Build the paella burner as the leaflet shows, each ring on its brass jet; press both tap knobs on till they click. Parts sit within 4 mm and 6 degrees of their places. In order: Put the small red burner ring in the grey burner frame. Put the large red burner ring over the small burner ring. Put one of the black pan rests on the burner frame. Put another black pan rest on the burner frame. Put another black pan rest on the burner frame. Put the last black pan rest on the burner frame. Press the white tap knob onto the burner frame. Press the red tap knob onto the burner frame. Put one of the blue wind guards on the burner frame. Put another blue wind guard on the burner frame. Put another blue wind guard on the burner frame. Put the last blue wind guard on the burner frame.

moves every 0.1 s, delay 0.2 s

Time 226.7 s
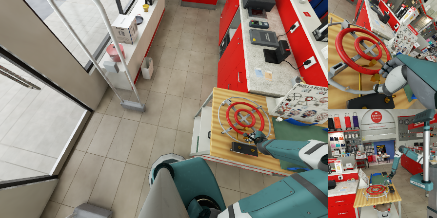C566 R646695282499600501582500558032t515523624i521571625m504570625e595564239 E577566

R466500538512505505500
R464502537512505507500
R462502536512505507500
R460502535512505507500
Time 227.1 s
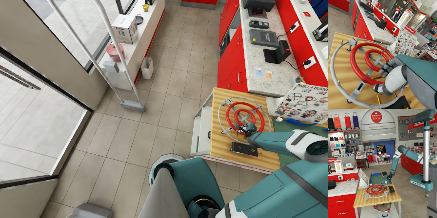C566 R632693298493598517586497551032t515523624i521571625m504570625e589562245 E577566

R458502533512505508500
R457503531512505509500
R456503529512504510500
R455503528512504510500
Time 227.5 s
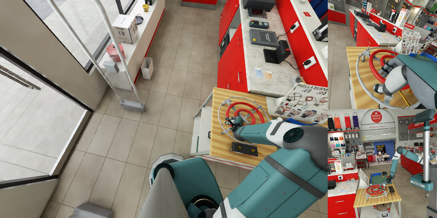C566 R615694313484592535590499544032t515523624i521571625m504570625e582564253 E577566

R453503526512504511500
R452503524511504512500
R453503521510503512500
R461503515508502510500
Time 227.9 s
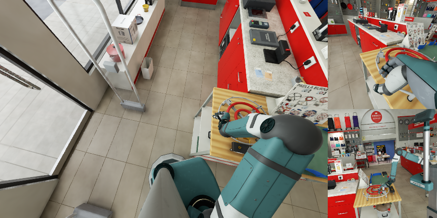C566 R595695325473581552592506538032t515523624i521571625m504570625e573568261 E577566

R472502510506502507500
R484501506504501504500
hold
hold
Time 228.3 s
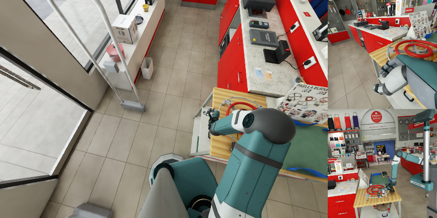C566 R580696332465571561592514536032t515523624i521571625m504570625e566571267 E577566

hold
B496500500
B483500500
B467500500
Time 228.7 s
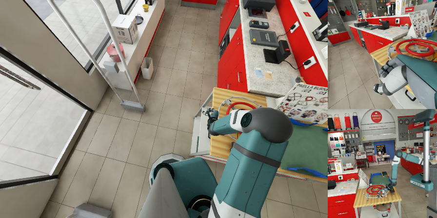C566 R580696332465570562592514536032t515523624i521571625m504570625e565571268 E577566

B458500500
B457500500
B466500500
B482500499
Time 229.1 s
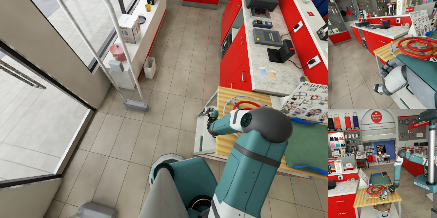C566 R580696332465570562592514536032t515523624i521571625m504570625e566571268 E577566

R502501500 B495500494
B501500483
B501500467
R500499499 B500500453
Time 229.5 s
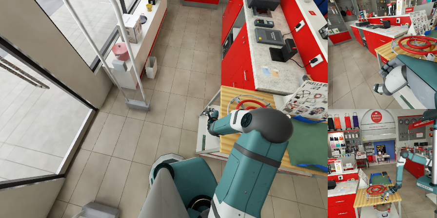C566 R580696332465570562592514536032t515523624i521571625m504570625e564571268 E577566

B500500442
B500500434
R501500500 B500500430
B500500429
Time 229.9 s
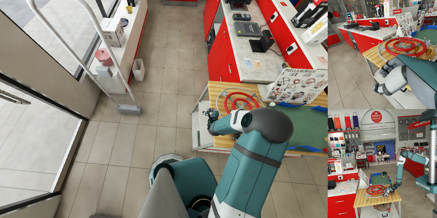C566 R580696332465570562592514536032t515523624i521571625m504570625e563571269 E577566

R500500499 B500500433
B500500440
R500500500 B500500452
B500500464
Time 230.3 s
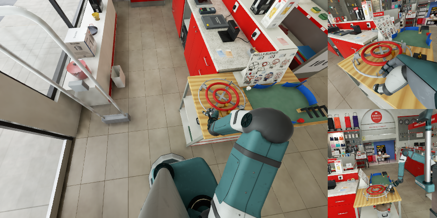C566 R580696332465570562592514536032t515523624i521571625m504570625e563571269 E577566

B500500479
R499500500 B501500493
B504500500
B508500501
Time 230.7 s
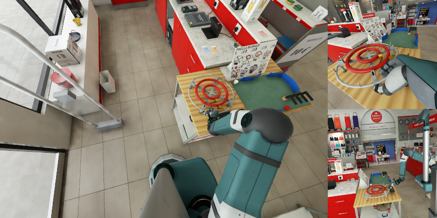C566 R580696332465570562592514536032t515523624i521571625m504570625e565571268 E577566

R501500500 B513500501
B518500501
B522500500
B526500500
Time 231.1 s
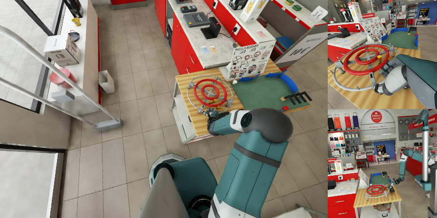C566 R580696332465570562592514536032t515523624i521571625m504570625e564571268 E577566

B531500500
B536500501
B540500500
B544500500
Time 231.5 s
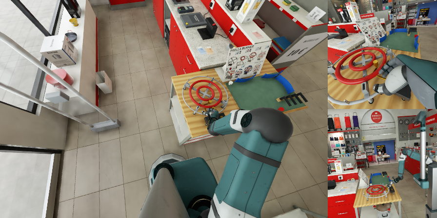C566 R580696332465570562592514536032t515523624i521571625m504570625e563571267 E577566

B548500500
B552500501
B555500500
B558500500
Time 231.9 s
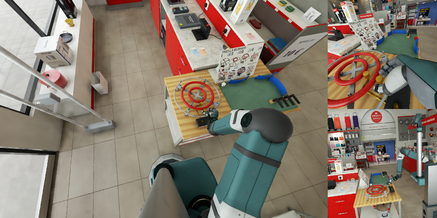C566 R580696332465570562592514536032t515523624i521571625m504570625e562571267 E577566

B560500500
B563500501
B566500501
B568500501
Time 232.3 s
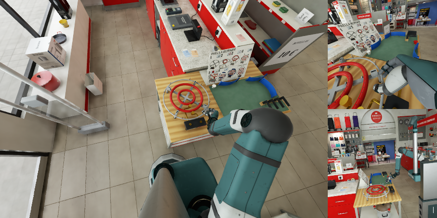C566 R580696332465570562592514536032t515523624i521571625m504570625e562571267 E577566

B570500500
B571500500
B572500500
B573500501
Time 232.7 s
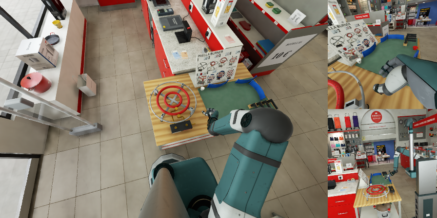C566 R579696332465570562592514536032t515523624i521571625m504570625e565571268 E577566

B574500501
B574500500
B575500500
B574500500
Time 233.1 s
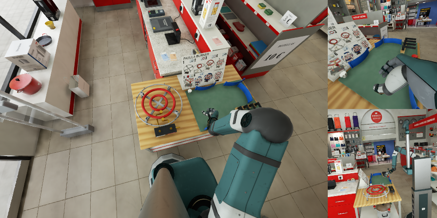C566 R580696332465570562592514536032t515523624i521571625m504570625e561571267 E577566

B574500501
B573500501
B571500500
B569500500
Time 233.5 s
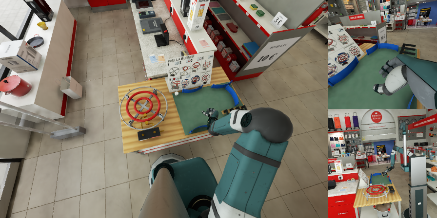C566 R580696332465570562592514536032t515523624i521571625m504570625e565571268 E577566

B568500500
B566500501
B563500501
B561500500
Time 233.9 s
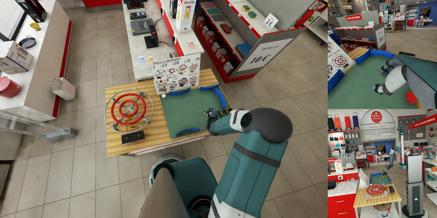C566 R579696332465570562592514536032t515523624i521571625m504570625e561571267 E577566

B558500500
B555500500
B552500500
B549500500
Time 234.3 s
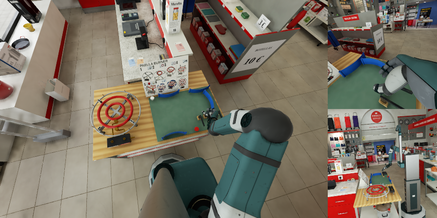C566 R579696332465570562592514536032t515523624i521571625m504570625e562571267 E577566

B544500501
B540500501
B536500500
B531500500
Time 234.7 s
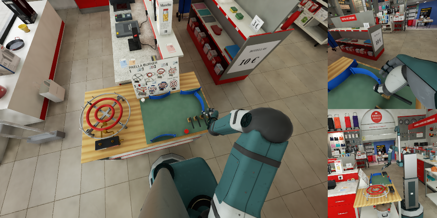C566 R579696332465570562592514536032t515523624i521571625m504570625e562571267 E577566

B527500500
B523500500
B518500500
B513500500
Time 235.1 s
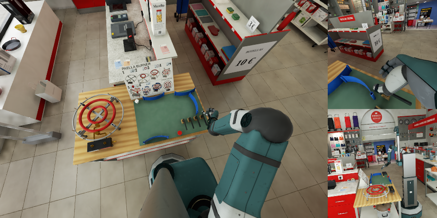C566 R579696332465570562592514536032t515523624i521571625m504570625e565571268 E577566

B508500500
B504500500
hold
hold
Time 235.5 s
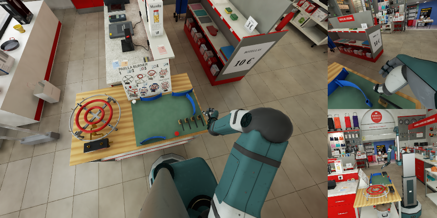C566 R579696332465570562592514536032t515523624i521571625m504570625e564571268 E577566

Rt500494500i500496500m500496500
Rt500488500i501491501m500487498
Ri500483495m500483493
Ri500482494m500483492
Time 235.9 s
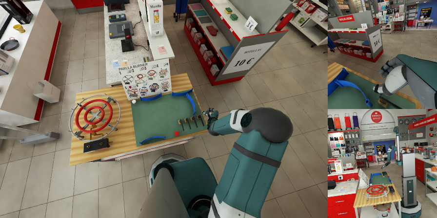C566 R579696332465570562592514536033t515518624i521567625m504565625e565571268 E577566

Ri499483493m501485492
Ri499487495m501490495
Rm500494497
hold
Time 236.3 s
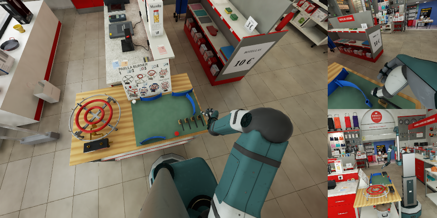C566 R579696332465570562592514536020t515511624i521547619m505547616e565571268 E577566

Ri500499499
hold
hold
R498514496501501500500
R497527492503501500500
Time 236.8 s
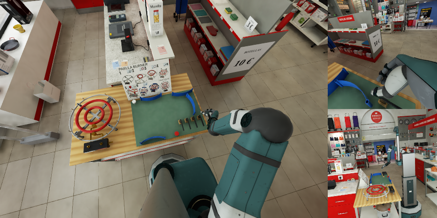C566 R579696332465570562592514536016t515511624i520541616m505543614e565571268 E577566

R498530494
R499527498
R500524499
R500520499
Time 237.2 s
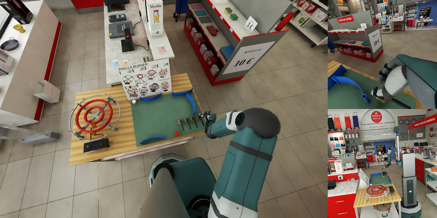C566 R579705330465569564592513536016t515511624i520541616m505543614e566580271 E577566

R498514499
R495508499500500501500
R494504499
R496502500
